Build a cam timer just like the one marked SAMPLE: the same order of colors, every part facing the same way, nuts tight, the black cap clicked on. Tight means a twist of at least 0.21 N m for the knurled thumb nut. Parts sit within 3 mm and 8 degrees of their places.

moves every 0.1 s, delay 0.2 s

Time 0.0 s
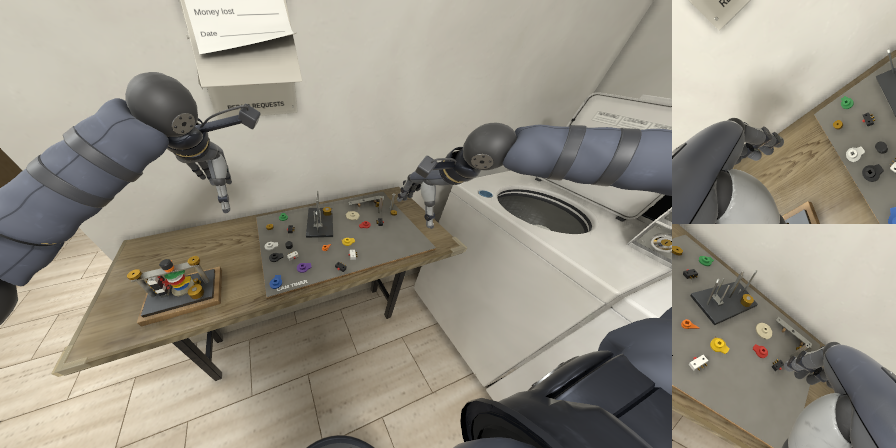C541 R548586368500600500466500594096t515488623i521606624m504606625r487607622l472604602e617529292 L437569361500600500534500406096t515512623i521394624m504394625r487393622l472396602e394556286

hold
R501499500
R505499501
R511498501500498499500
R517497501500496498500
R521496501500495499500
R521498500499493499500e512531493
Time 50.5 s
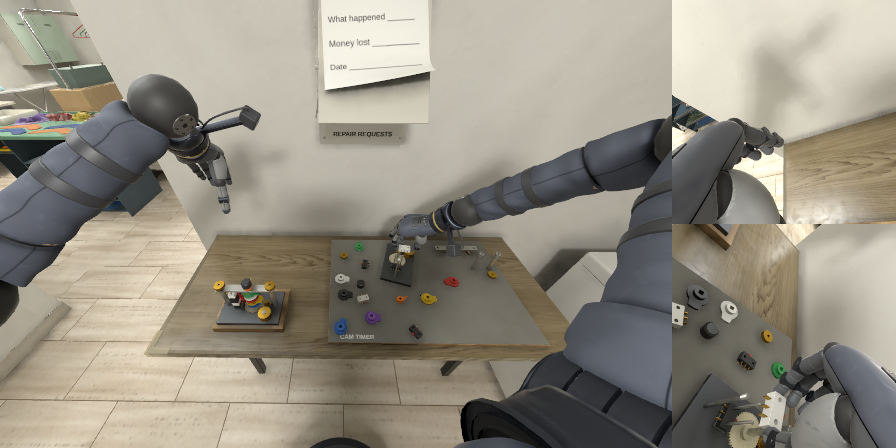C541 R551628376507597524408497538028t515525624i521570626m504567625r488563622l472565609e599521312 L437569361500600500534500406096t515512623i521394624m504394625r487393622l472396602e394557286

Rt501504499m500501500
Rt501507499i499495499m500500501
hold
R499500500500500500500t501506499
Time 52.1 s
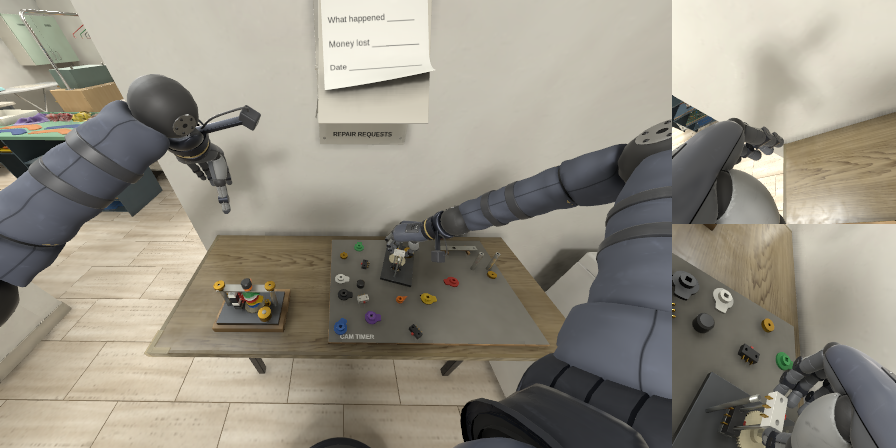C541 R550636378507597522410497544029t515525624i521569626m504567625r488563622l472564609e599530317 L437569361500600500534500406096t515512623i521394624m504394625r487393622l472396602e394557287

R501500500t502507499i499494499m500499500
R500495500
R500492499t501507499
R499490499t500506499
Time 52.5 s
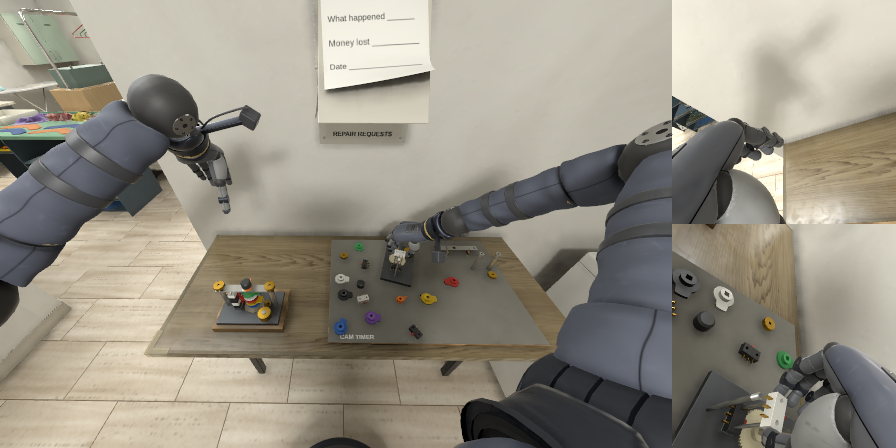C541 R550636378507597522410497544029t515524624i521569626m504567625r488563622l472564609e599530316 L437569361500600500534500406096t515512623i521394624m504394625r487393622l472396602e394557286

R499492500t500505499i500495499
R500497500t500504499
Rm500501500
Rt501503500i500496499
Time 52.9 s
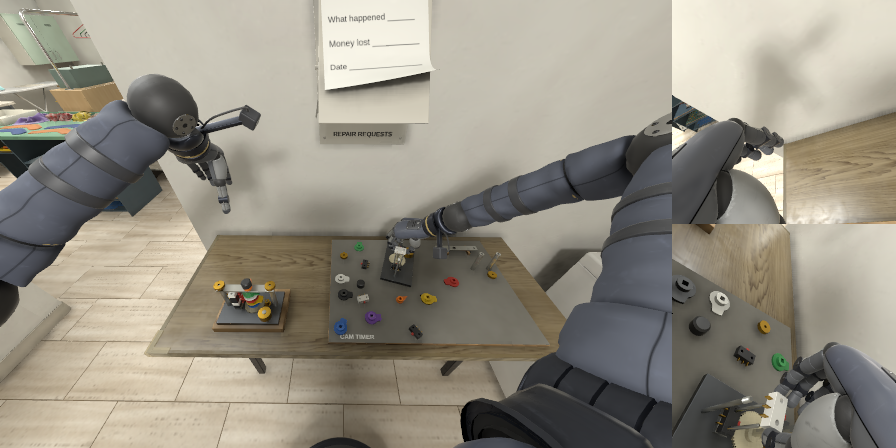C541 R550633378507597522410497544029t515524624i521569626m504567625r488563622l472564609e599527316 L437569361500600500534500406096t515512623i521394624m504394625r487393622l472396602e394557286

Rt501504500
R500500499t501505499i500495499
R500502498499501500500
R500504499i500496499
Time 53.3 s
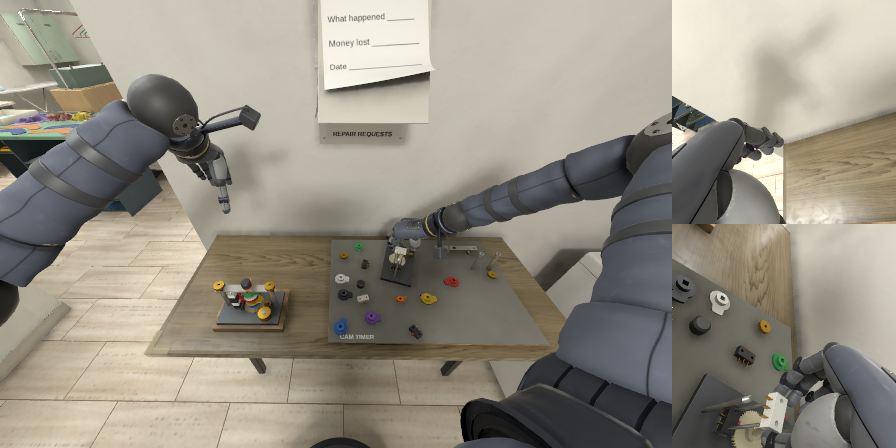C541 R550633378507597522410497544030t515524625i521569626m504568625r488563622l472564609e598527316 L437569361500600500534500406096t515512623i521394624m504394625r487393622l472396602e394557286

R500505499
R500506500t501506499i500495499m500499500
R500507500t501507499i500494499
R500506500
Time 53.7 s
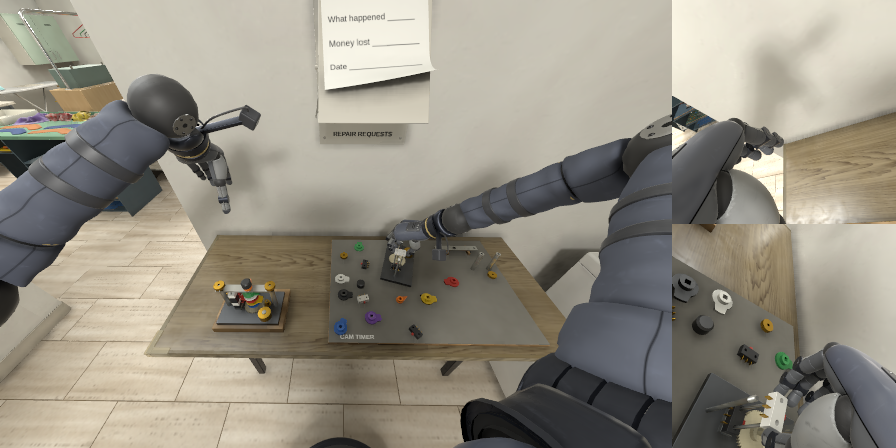C541 R550635378507598521411497545029t515524624i521569625m504568625r488563622l472564609e599528316 L437569361500600500534500406096t515512623i521394624m504394625r487393622l472396602e394557286

hold
R501502500t501506499
Ri499495499
Rt501505499
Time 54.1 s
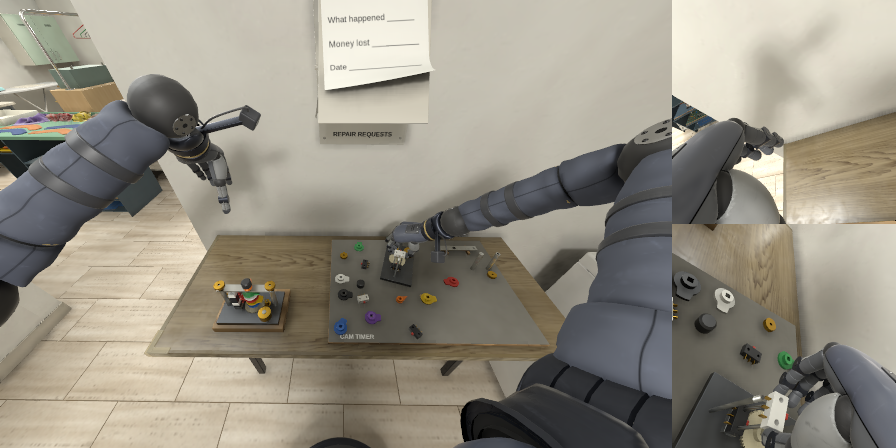C541 R550636378507597521411497545029t515524624i521569626m504567625r488563622l472564609e599530317 L437569361500600500534500406096t515512623i521394624m504394625r487393622l472396602e394557287

R501505500
R501511500
R501517501
R500519500
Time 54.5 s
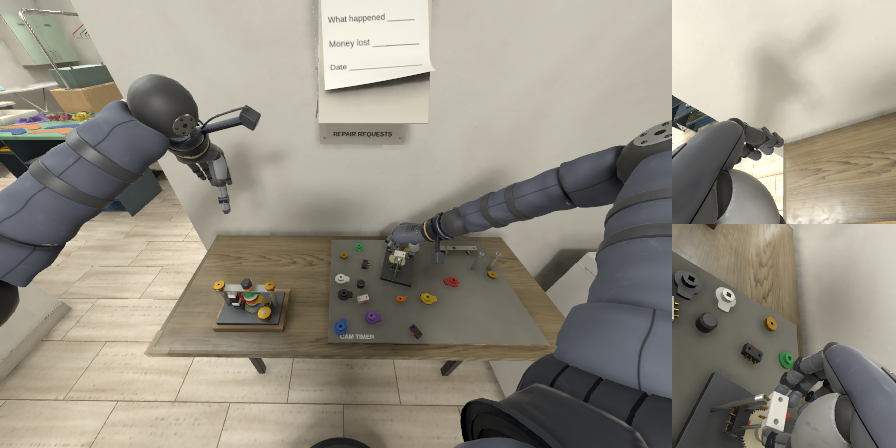C541 R550638378507597521411497545029t515524624i521569626m504567625r488563622l472564609e599531317 L437569361500600500534500406096t515512623i521394624m504394625r487393622l472396602e394557286

R500518499
R500516499
R500513499
R500509500
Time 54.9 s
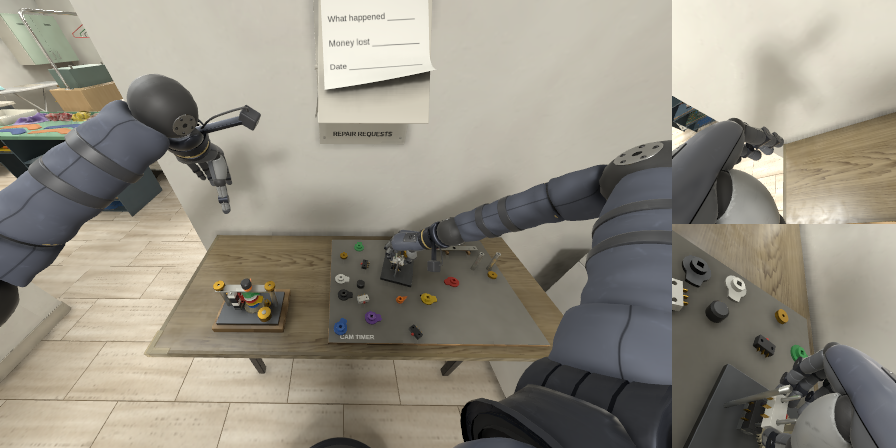C541 R550646378507598521411497545029t515524624i521569626m504567625r488563622l472564609e601538318 L437569361500600500534500406096t515512623i521394624m504394625r487393622l472396602e394557286

R500505500
hold
R500500499
hold
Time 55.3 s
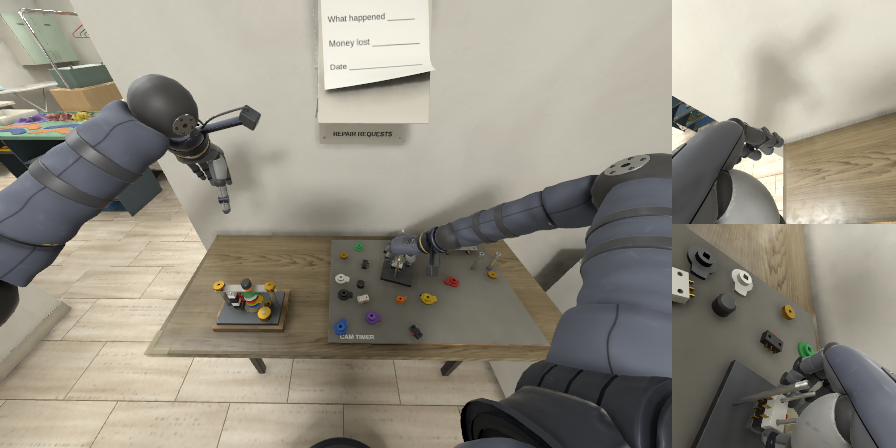C541 R550650378507598521411497545029t515524624i521569626m504567625r488563622l472564609e601542319 L437569361500600500534500406096t515512623i521394624m504394625r487393622l472396602e394557286

hold
hold
Rt501503500i500496500
Rt500501500i500499500
Rt500499500i500501500m500501500r500501500l500501500
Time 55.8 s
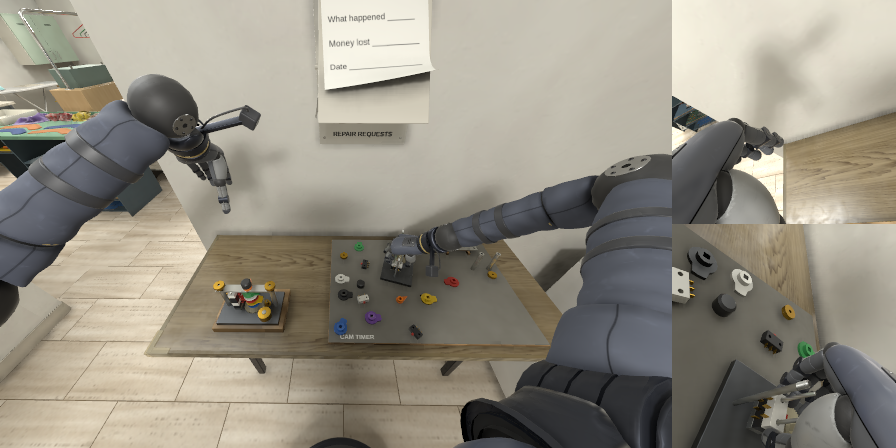C541 R550650378507598521411497545029t515524624i521569626m504567625r488563622l472564609e602543319 L437569361500600500534500406096t515512623i521394624m504394625r487393622l472396602e394557286

Rt500498500i500502500m500503500r500503500l500503500
Rt500497500i500503500m500504500r500504500l500504500
Rt500496500i500503500m500504500r500504500l500504500
Rt500497500m500504500r500508500l500507500
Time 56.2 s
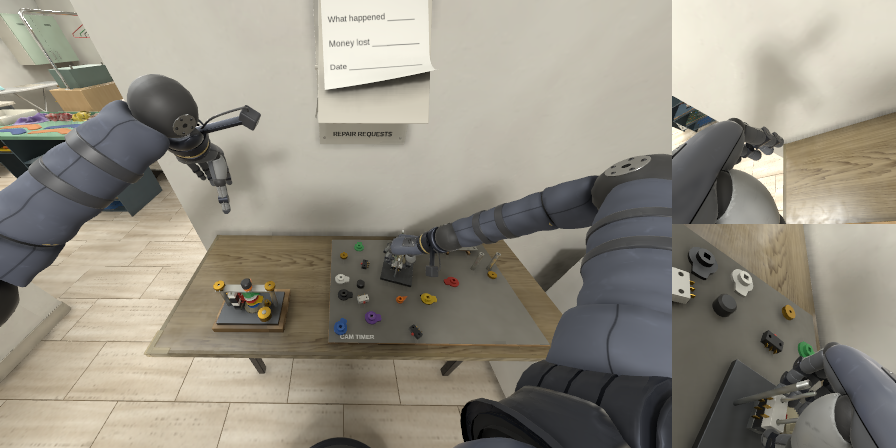C541 R550650378507598521411497545032t515523624i521571626m504568625r488564622l472566609e602543319 L437569361500600500534500406096t515512623i521394624m504394625r487393622l472396602e394557286

Ri500501499r500508500l500508500
hold
hold
R500499500
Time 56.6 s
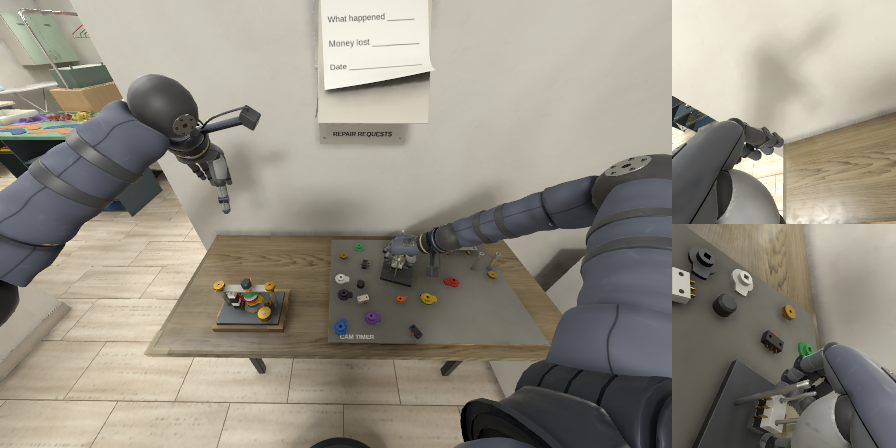C541 R550650378507598521411497545039t514520624i521574626m504573625r488572622l472574609e602543319 L437569361500600500534500406096t515512623i521394624m504394625r487393622l472396602e394557286

R499494500
R499488500
R500478500
R500470500
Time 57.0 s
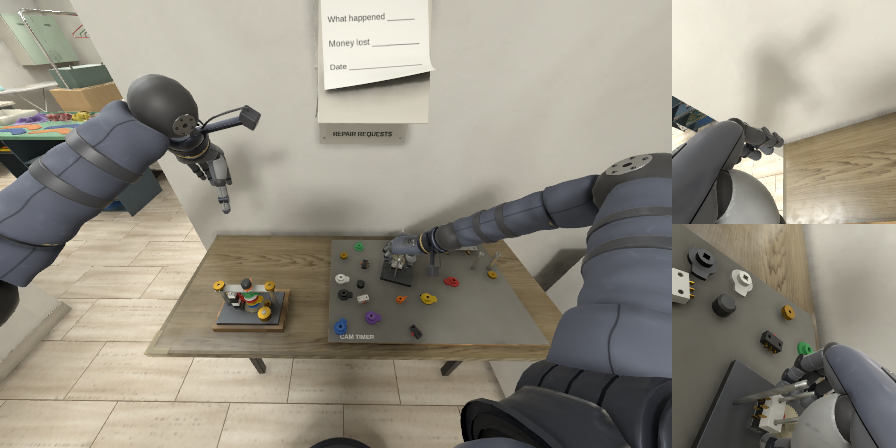C541 R550649378507598521411497545039t514519624i521574625m504574625r488574622l472576609e601542319 L437569361500600500534500406096t515512623i521394624m504394625r487393622l472396602e394557286

R500467499
R500468499
R500471500
R500476500
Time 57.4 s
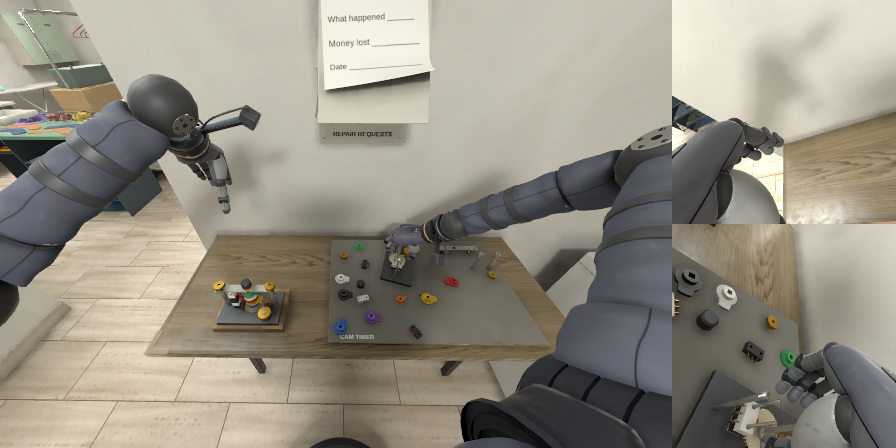C541 R550637378507597521411497545040t514519624i521574625m504574625r488574622l472576609e600530316 L437569361500600500534500406096t515512623i521394624m504394625r487393622l472396602e394557286

R500486501
hold
R500500500
hold
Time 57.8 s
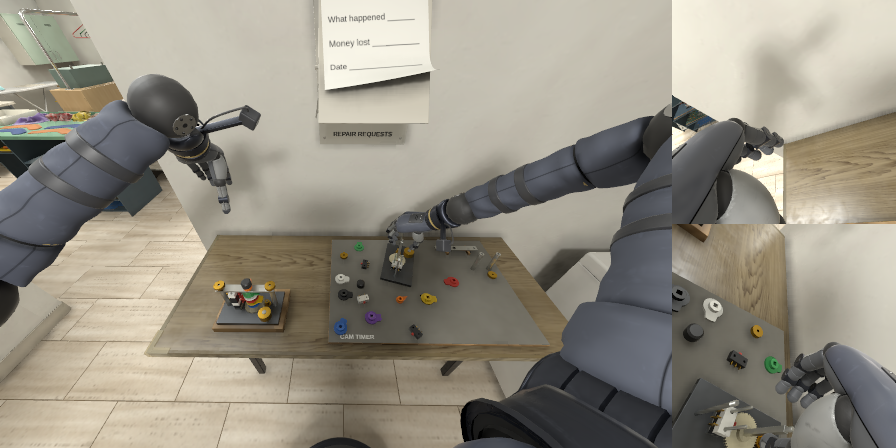C541 R550626378507597521411497545040t514519624i521574625m504574625r488574622l472576609e596521314 L437569361500600500534500406096t515512623i521394624m504394625r487393622l472396602e394557286

R500497500
R500482500
R500467499
R499465499
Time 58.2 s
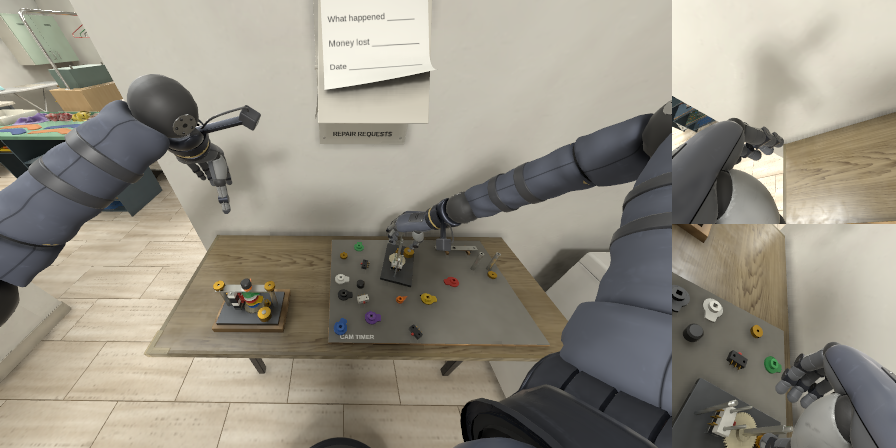C541 R550626378507598521411497545040t514519624i521574625m504574625r488574622l472576609e596520314 L437569361500600500534500406096t515512623i521394624m504394625r487393622l472396602e394557286

R499472499
R500485500
hold
hold
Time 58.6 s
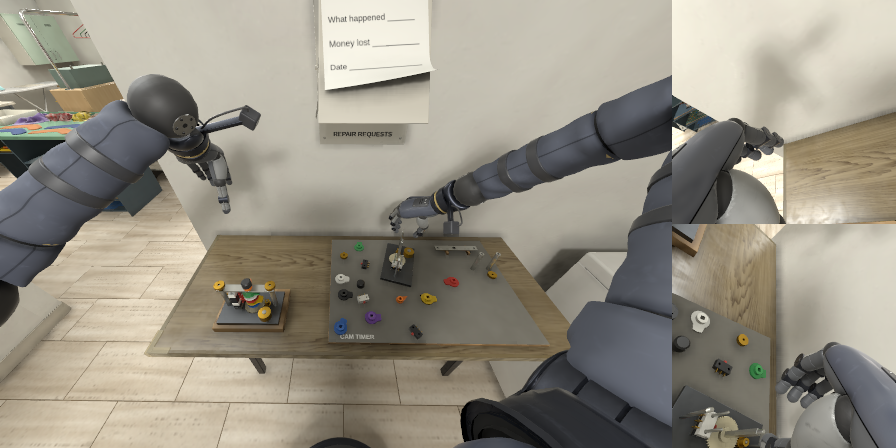C541 R550612378507597521411497545040t514519624i521574625m504574625r488574622l472576609e591509309 L437569361500600500534500406096t515512623i521394624m504394625r487393622l472396602e394557287

hold
hold
R500498500500501500500
R502496502501503500500
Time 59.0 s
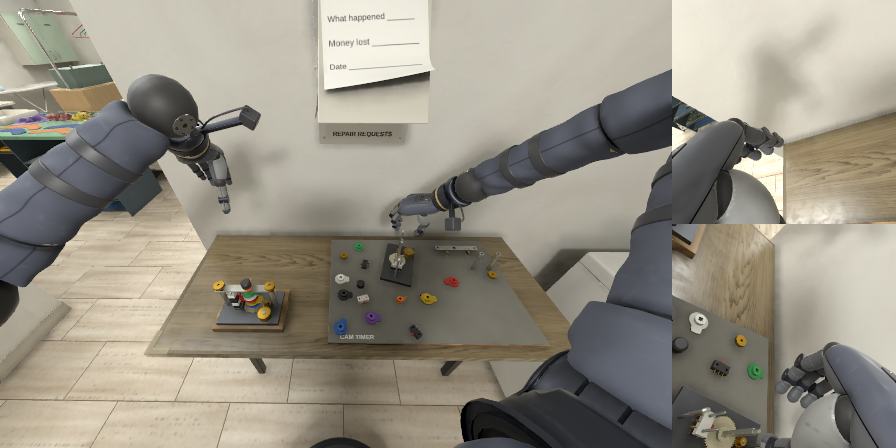C541 R550611378507598521411497545040t514519624i521574625m504574625r488574622l472576609e590508308 L437569361500600500534500406096t515512623i521394624m504394625r487393622l472396602e394557286

R504492504502505501500
R507488506503508503500
R509484507504511504500
R511481508505513505500
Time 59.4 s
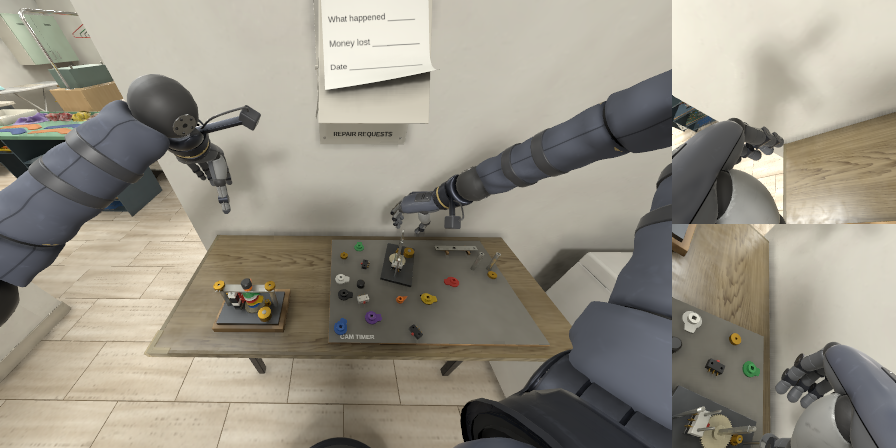C541 R551609379508597522413496549040t514519624i521574625m504574625r488574622l472576609e591507307 L437569361500600500534500406096t515512623i521394624m504394625r487393622l472396602e394557286

R513478509505515506500
R515477508505516507500
R516476507505518508500
R517475505504520509500
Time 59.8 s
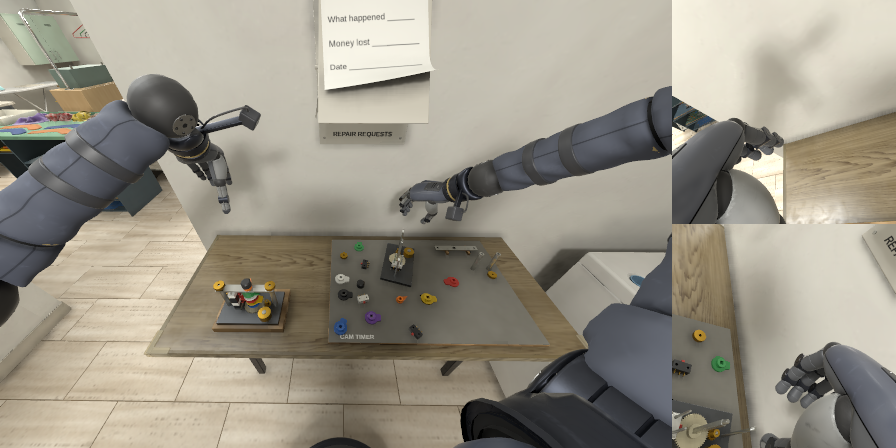C541 R556601383505596528425485564040t514519624i521574625m504574625r488574622l472576609e597507300 L437569361500600500534500406096t515512623i521394624m504394625r487393622l472396602e394557286

R518476501503521510500e522508475
R517478499502521512500e525514475
R515482497500520512500e525519478
R514488497499518511500e527528481
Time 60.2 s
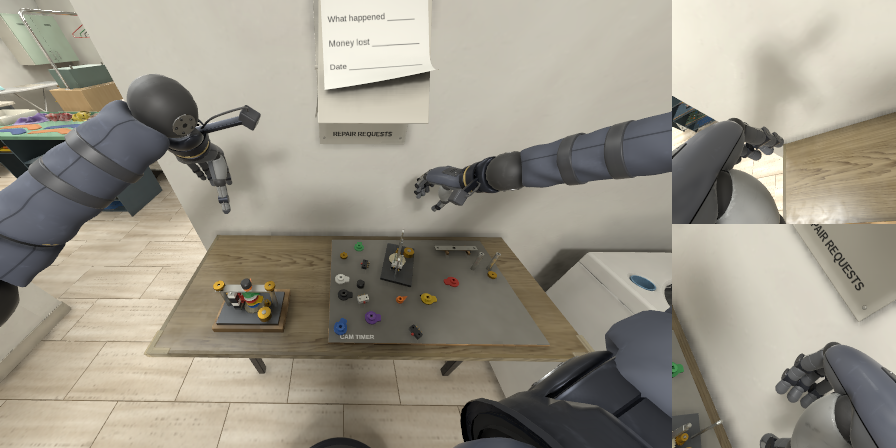C541 R563590385500594533450472582040t514519624i521574625m504574625r488574622l472576609e607509290 L437569361500600500534500406096t515512623i521394624m504394625r487393622l472396602e394557286

R511498498498514508500e528541489
R505509500497508503500e525550498
R498516501495502499500e518555508
R492520501493498497500e512555513
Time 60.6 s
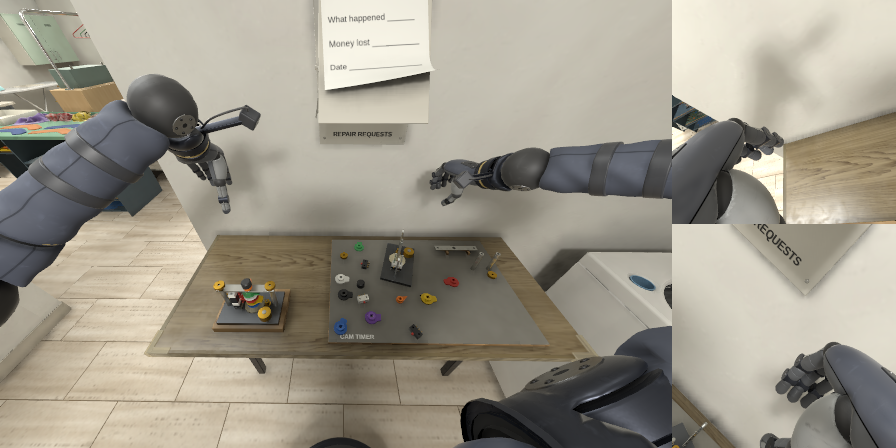C541 R569585384493594533479466592040t514519624i521574625m504574625r488574622l472576609e619522282 L437569361500600500534500406096t515512623i521394624m504394625r487393622l472396602e394557286

R486522499492494496500e506554516
R481523497492490495500e501554518
R476521495492487495500
R472519494492485496500
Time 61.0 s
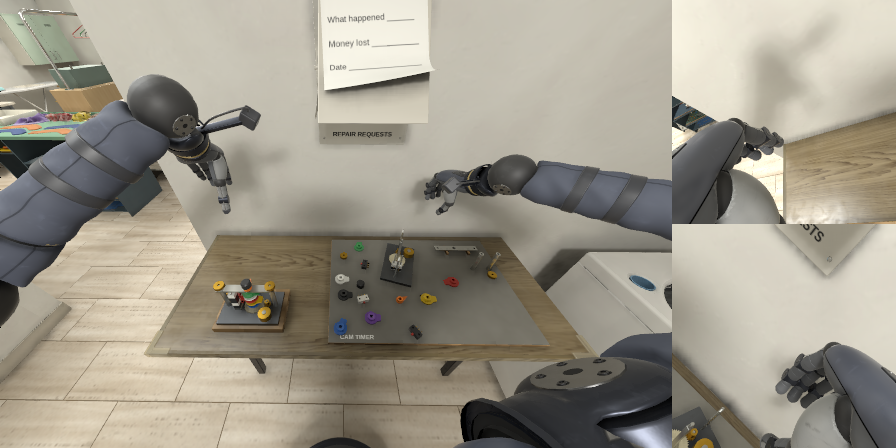C541 R566594383496597523477476594040t514519624i521574625m504574625r488574622l472576609e625547286 L437569361500600500534500406096t515512623i521394624m504394625r487393622l472396602e394557286

R471517492493484497500
R469513491494483497500
R469510490494482497500e481536520
R469507489495482498500e479534519
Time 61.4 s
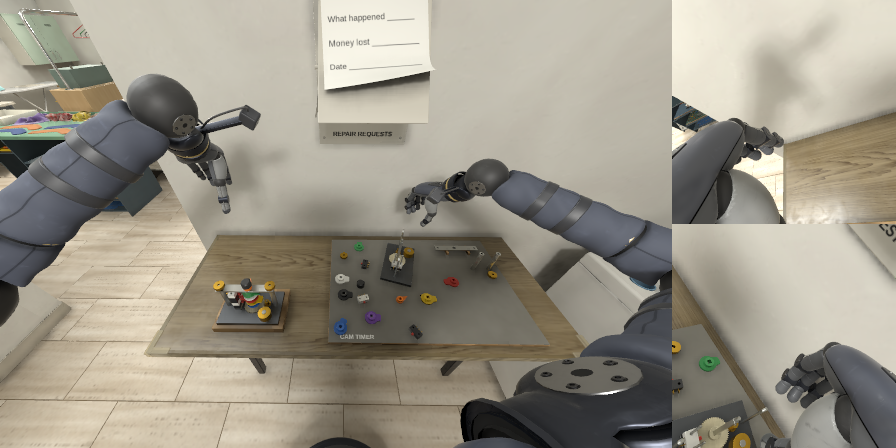C541 R555603380498599511455490589040t514519624i521574625m504574625r488574622l472576609e621567295 L437569361500600500534500406096t515512623i521394624m504394625r487393622l472396602e394557286

R472504489496483499500e481526516
R475502491497484499500e482519515
R478501491498486499500e483516513
R482500492499488500500e486514509
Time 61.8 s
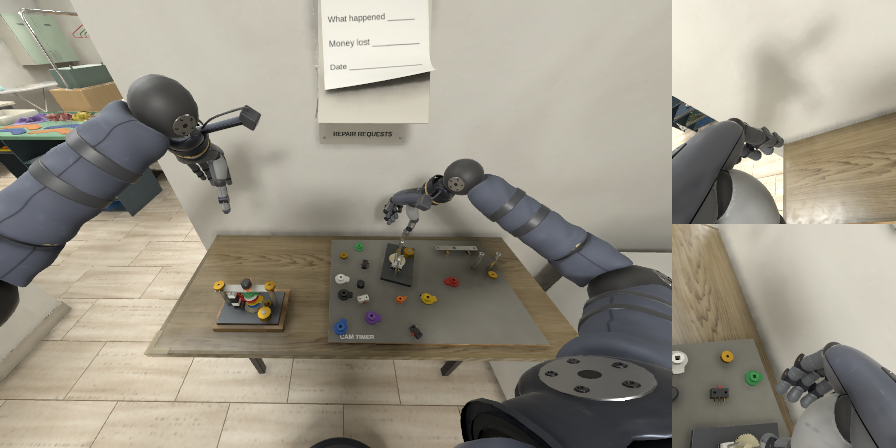C541 R541606375499600502432498574040t514519624i521574625m504574625r488574622l472576609e613581303 L437569361500600500534500406096t515512623i521394624m504394625r487393622l472396602e394557286

R486500494499491500500e489510507
R491499496500494500500e492506505
R496500498500497500500
hold
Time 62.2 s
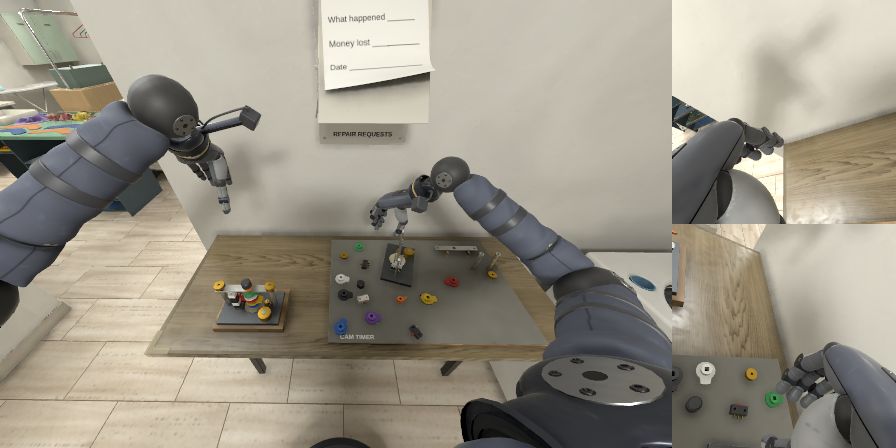C541 R533606372500600500420500560040t514519624i521574625m504574625r488574622l472576609e606588308 L437569361500600500534500406096t515512623i521394624m504394625r487393622l472396602e394557286

R500500500
hold
hold
R503507491500486500500t501498500i500502500m500502500r500502500l500502500
R507515483500473500500
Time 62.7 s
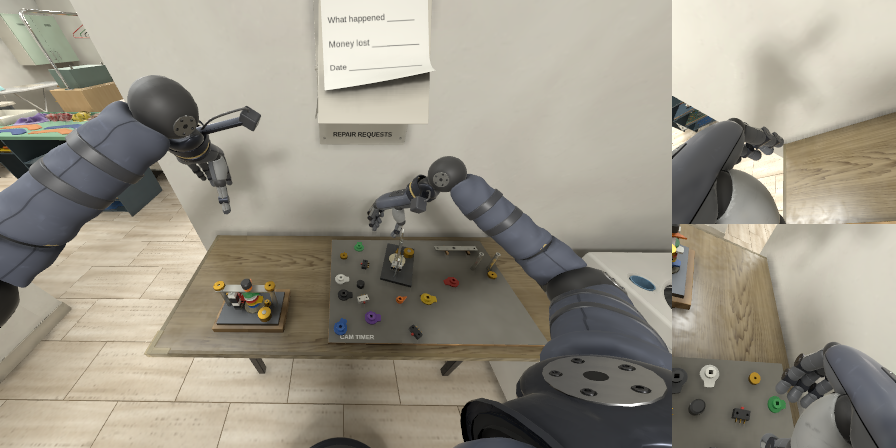C541 R532607372500600500418500558040t514519624i521574625m504574625r488574622l472576609e605588309 L437570361500600500534500406096t515512623i521394624m504394625r487393622l472396602e394557286

R509518481500470500500t500499500
R510517481500470500500
R509517481500470500500
R508517481500469500500
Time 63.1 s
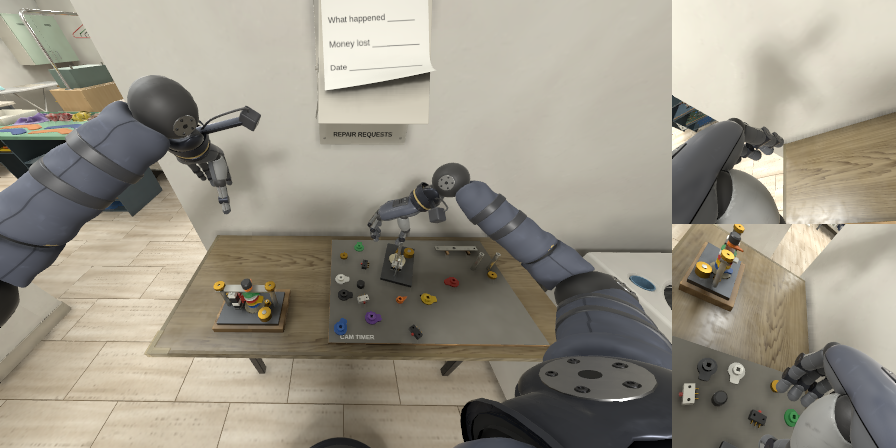C541 R534612366500600500404500529043t515518624i521576625m504576625r487576622l472578609e608589306 L437569361500600500534500406096t515512623i521394624m504394625r487393622l472396602e394557286

R508518481499469500500
R508518481499469500500
R508517480500469500500
R508517481500470500500
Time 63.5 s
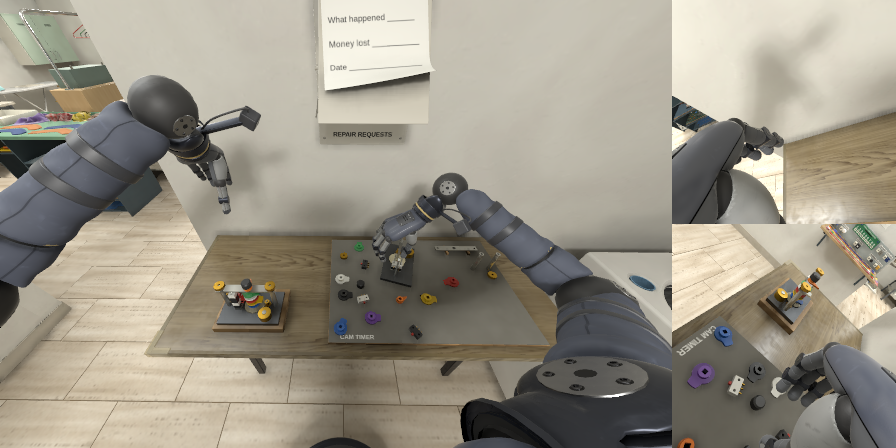C541 R538620357500600500402500482043t515518624i521576625m504576625r487576622l472578609e607591305 L437570361500600500534500406096t515512623i521394624m504394625r487393622l472396602e394557286

R508517481500470500500
R508517481500470499500
R508517481500470499500e498497505
R508517481500469500500e501490506
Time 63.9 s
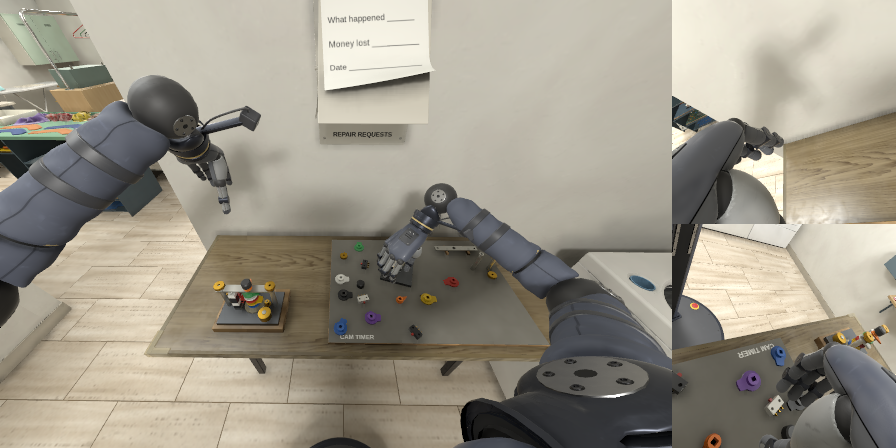C541 R542627349499600500421500439043t515518624i521576625m504576625r487576622l472578609e605593305 L437569361500600500534500406096t515512623i521394624m504394625r487393622l472396602e394557286

R509517481500469500500e502488506
R509517481499470500500e501489506
R508517481499470500500e500491506
R508517480500470500500e500491505
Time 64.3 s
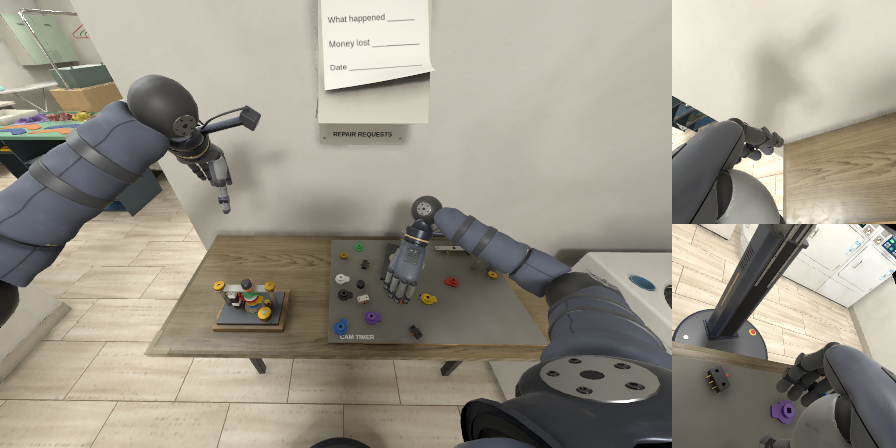C541 R546635340500600500458500409043t515518624i521576625m504576625r487576622l472578609e605590308 L437569361500600500534500406096t515512623i521394624m504394625r487393622l472396602e394557286

R509517480500470500500e500493504
R509517481500470500500e499494504
R508517481500470500500e499497503
R507515483500473500500e499499502
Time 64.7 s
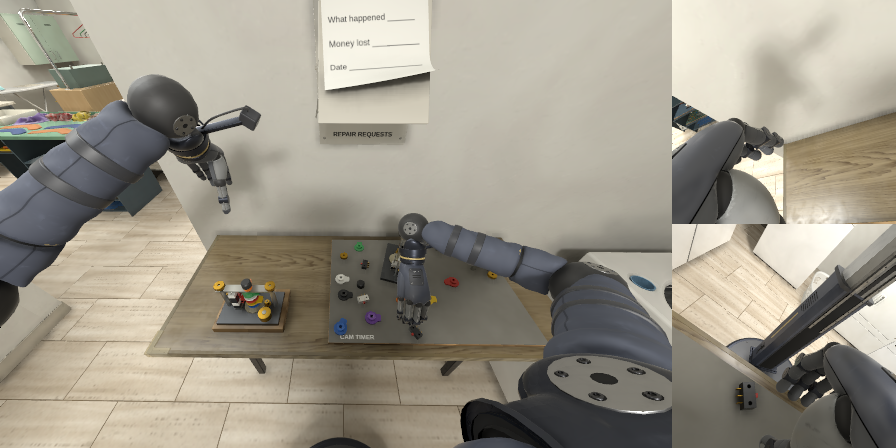C541 R549643331500600500504500400043t515518624i521576625m504576625r487576622l472578609e606586310 L437569361500600500534500406096t515512623i521394624m504394625r487393622l472396602e394557286

R504509490500484500500e499500501
Re499499501
R500500500
hold
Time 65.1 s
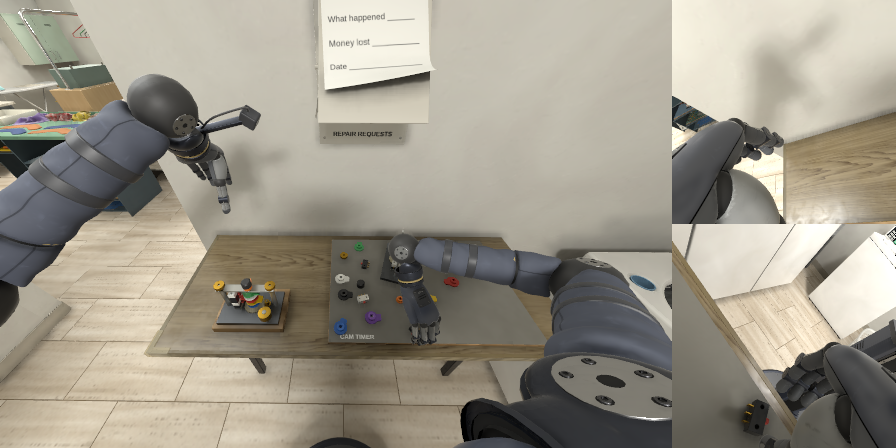C541 R552649325500600500540500408043t515518624i521576625m504576625r487576622l472578609e605585310 L437569361500600500534500406096t515512623i521394624m504394625r487393622l472396602e394557286

R500501499500500499500
R501508499
R501516499
R500518500500501500500
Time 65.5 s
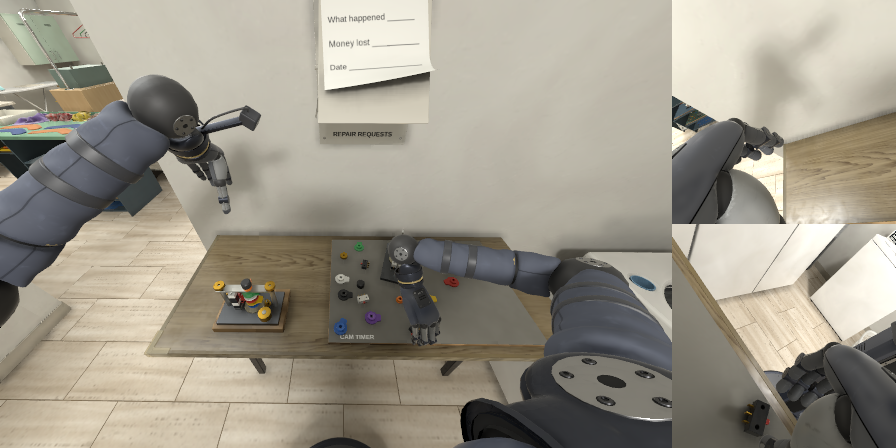C541 R552650324500600500540500408043t515518624i521576625m504576625r487576622l472578609e605585311 L437569361500600500534500406096t515512623i521394624m504394625r487393622l472396602e394557286

R500515500
R500510500
R500507500
hold
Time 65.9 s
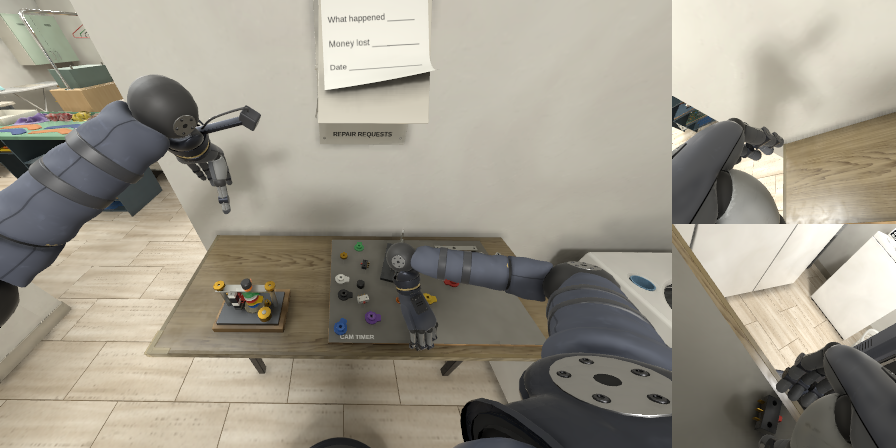C541 R552657324501600500540500408043t515518624i521576625m504576625r487576622l472578609e604588310 L437569361500600500534500406096t515512623i521394624m504394625r487393622l472396602e394557286

hold
hold
Rt500505500i500496500m500495500r500495500l500496500
hold
Rt500505500i500496500m500495500r500495500l500496500
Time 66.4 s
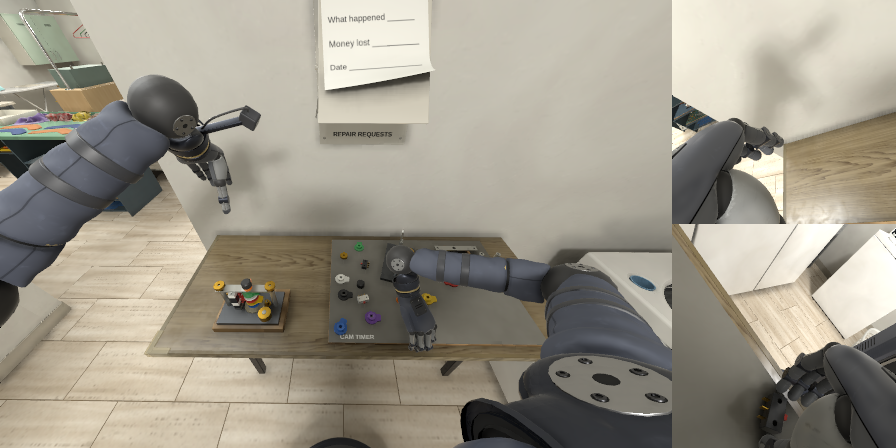C541 R553658324501600500540500408043t515518624i521576625m504576625r487576622l472578609e604589310 L437569361500600500534500406096t515512623i521394624m504394625r487393622l472396602e394557286

Rt500505500i500496500m500496500r500496500l500495500
Ri500496500
Rt500506499i500498500
Rt501514497i500494499m500498499r500496500l500496500
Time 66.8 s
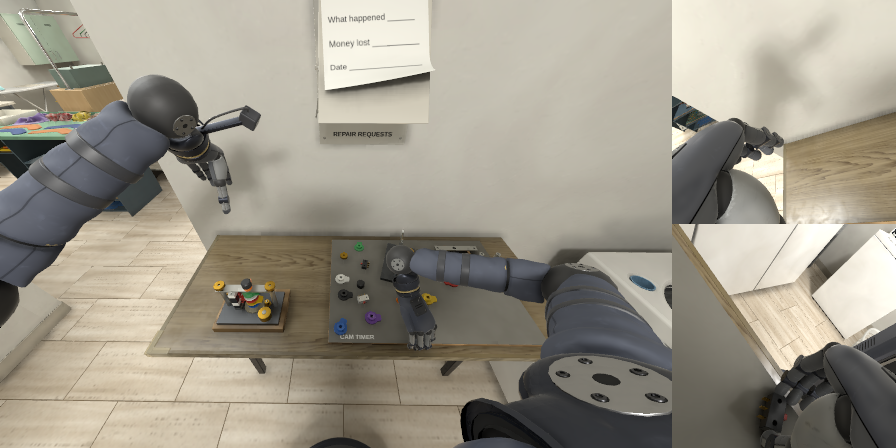C541 R553658324501600500540500408033t515522624i521571625m504569625r488570622l472573609e604589310 L437569361500600500534500406096t515512623i521394624m504394625r487393622l472396602e394557286

Rt502518495i500492498m500497499
Rt502513497
Rt502510498m500498500r500497500l501498500
R500496500t501507498i499491498r500498500
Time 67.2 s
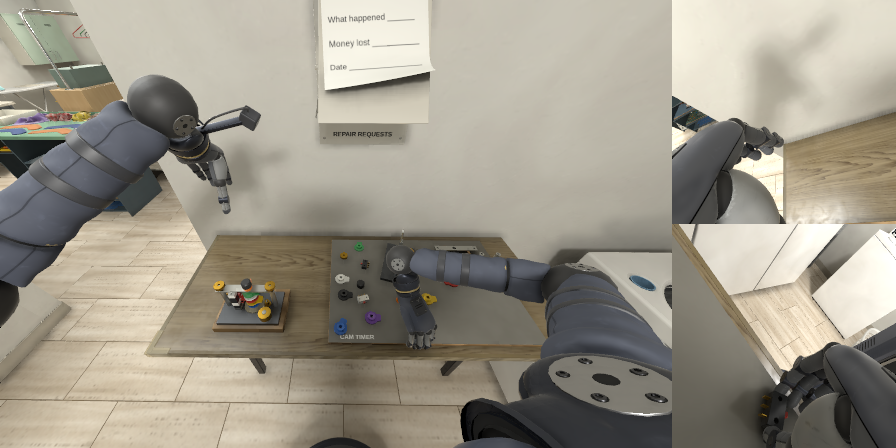C541 R553658324501600500540500408026t515527624i521571625m504566624r488566622l472568609e604589310 L437569361500600500534500406096t515512623i521394624m504394625r487393622l472396602e394557286

R500491500t501506499i499492499l500499500
R500483505500506500500t501505499i500493499m500501500
R499473514500517500500t501504499i500494499
R499466520500526500500t502503500i500495499
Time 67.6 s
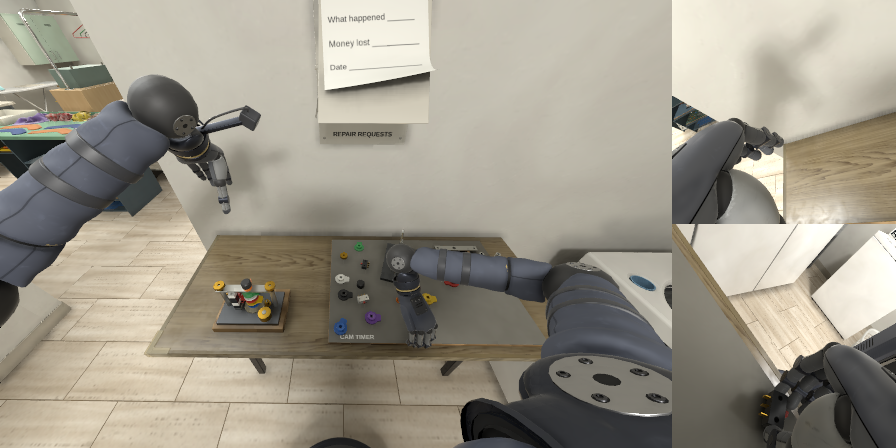C541 R552656324501600500540500408026t515527624i521571625m504565624r488563622l473566609e604588310 L437569361500600500534500406096t515512623i521394624m504394625r487393622l472396602e394557286

R499465523500530500500t502502500
R499466524500531500500m500501501
R499467523500530500500t500503499i500496499
R499471523500530500500
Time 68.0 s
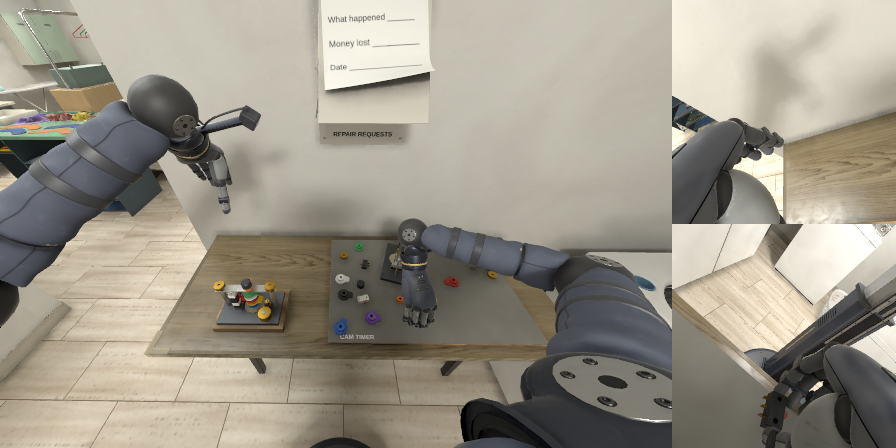C541 R552643332501600500505500400028t515525624i521571626m504566624r488563622l472565609e607582310 L437569361500600500534500406096t515512623i521394624m504394625r487393622l472396602e394557286

R499478524500531500500t500502500i499497500
R499484524500531500500t501503500
R499489523500530500500t501505499i500496499
R499493523500530500500m500499500r500499500l500499500
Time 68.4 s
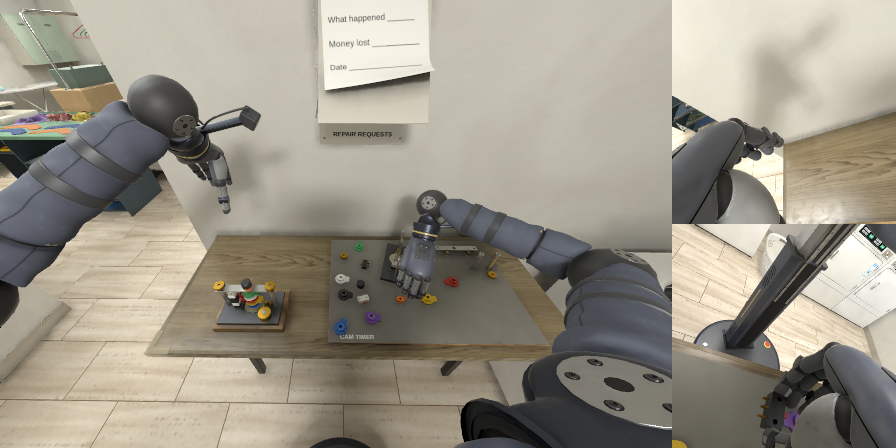C541 R552630343501600499459500409029t515525624i521570625m504567625r488563622l472565609e609578310 L437569361500600500534500406096t515512623i521394624m504394625r487393622l472396602e394557286

R499496523501530500500t500504499i500496499e507493494
R499497523501530500500t500503500e507492494
R499499523501531500500e506493495
R499500523501531500500
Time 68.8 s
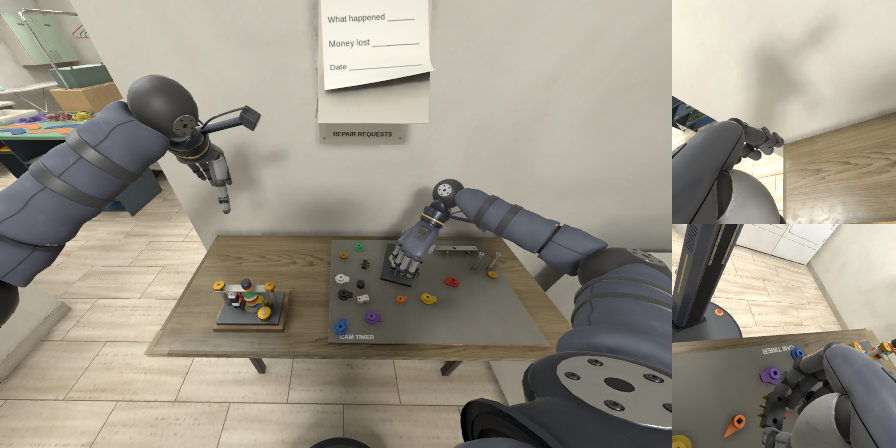C541 R551626353501600499422500438028t515525624i521570625m504566625r488563622l472565609e611575308 L437569361500600500534500406096t515512623i521394624m504394625r487393622l472396602e394557286

R498500523501530501500
R499500523500530501500i500497500
R499500523500530500500t500503500
R498501523501531499500
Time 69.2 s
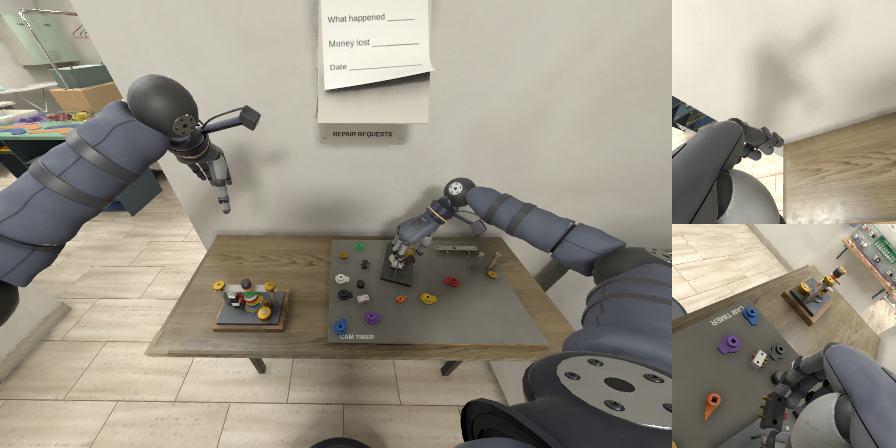C541 R551626364500600499402500481028t515524625i521570625m504566625r488562622l472565609e614573305 L437569361500600500534500406096t515512623i521394624m504394625r487393622l472396602e394557286

R498502523501531500500t500502499i500497499
R499509519501525500500
R499520512501517500500
R499521506501509500500i500498500
